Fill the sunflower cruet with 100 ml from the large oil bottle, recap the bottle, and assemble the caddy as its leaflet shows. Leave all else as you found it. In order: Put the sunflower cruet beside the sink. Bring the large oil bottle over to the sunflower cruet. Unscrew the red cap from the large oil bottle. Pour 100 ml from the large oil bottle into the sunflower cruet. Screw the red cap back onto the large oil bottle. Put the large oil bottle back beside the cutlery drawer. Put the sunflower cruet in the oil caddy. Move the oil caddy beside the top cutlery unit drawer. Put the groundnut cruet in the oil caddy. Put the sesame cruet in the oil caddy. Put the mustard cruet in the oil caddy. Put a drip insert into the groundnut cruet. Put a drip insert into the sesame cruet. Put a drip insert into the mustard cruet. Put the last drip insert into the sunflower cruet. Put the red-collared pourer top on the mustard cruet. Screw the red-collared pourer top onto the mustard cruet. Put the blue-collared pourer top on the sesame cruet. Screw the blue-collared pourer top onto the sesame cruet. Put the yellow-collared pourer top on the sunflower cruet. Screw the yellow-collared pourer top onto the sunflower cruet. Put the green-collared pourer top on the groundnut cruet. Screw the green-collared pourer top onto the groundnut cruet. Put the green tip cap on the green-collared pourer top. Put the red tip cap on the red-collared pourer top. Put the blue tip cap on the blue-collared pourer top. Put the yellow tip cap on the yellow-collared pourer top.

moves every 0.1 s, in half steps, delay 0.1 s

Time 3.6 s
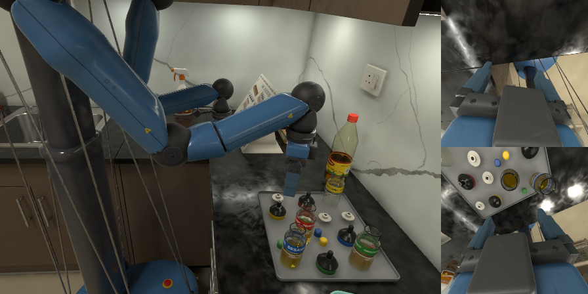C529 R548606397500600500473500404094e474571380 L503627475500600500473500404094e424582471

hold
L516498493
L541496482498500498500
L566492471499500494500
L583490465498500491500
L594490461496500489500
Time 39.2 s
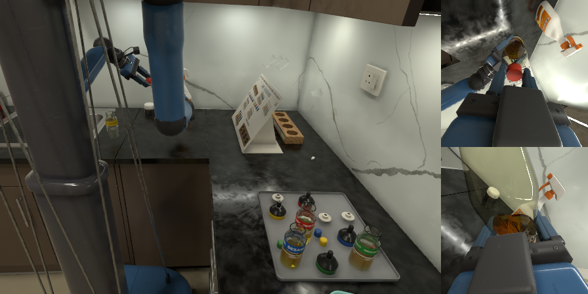C529 R442614579461516591556426537078e462587447 L421588558563568538507447584043e362583467

hold
L498498499504506504500
L500498500530534520500
L501498498557562533500
L501500498569574541500
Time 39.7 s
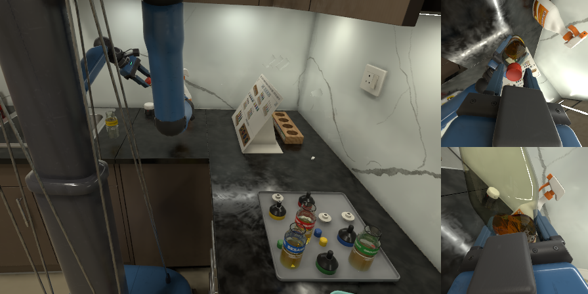C529 R442614579461516591555426537078e462587447 L421588558563568538527435571043e362583467

L499500497571576542500
L501498498570576544500
L500498500571576545500
L500498500571578542500
L499500497571578542500
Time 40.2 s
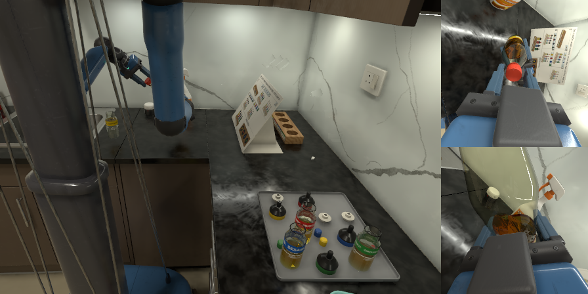C529 R442614579461516591555426537078e462587447 L421588558562568538577439482043e362583467

L499498497571576542500
L499498497570576544500
L500498500570576544500
L500500500572576543500
L499500497572576543500
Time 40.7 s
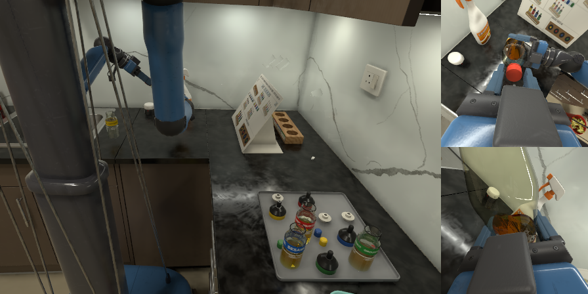C529 R442614579461516591555426537078e462587447 L421588558563568538545508411043e362583467

L499498497570578544500
L501498498570578544500
L500498500565572540484
L498500499541544525500
hold
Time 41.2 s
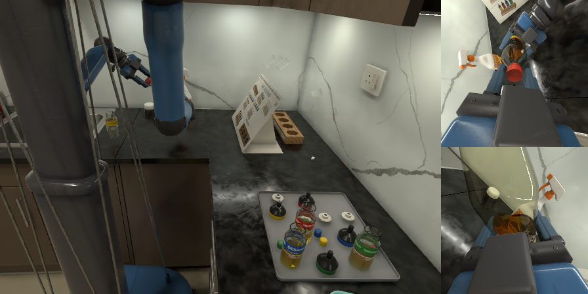C529 R442614579461516591555426537078e462587447 L421588558563568538469566431043e362583467

hold
hold
hold
L501498498501500498494
hold
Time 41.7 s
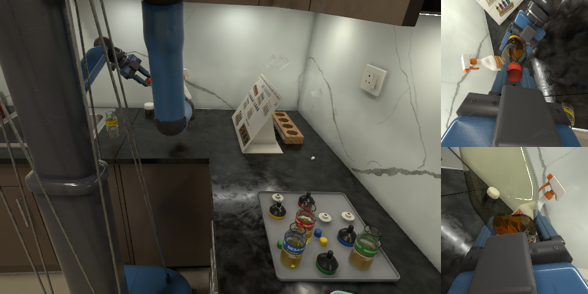C529 R442614579461516591555426537078e462587447 L421588558562568538467567434032e362583467

L501498498500500500500
hold
hold
L498498499470468480500
L498498499440434463500
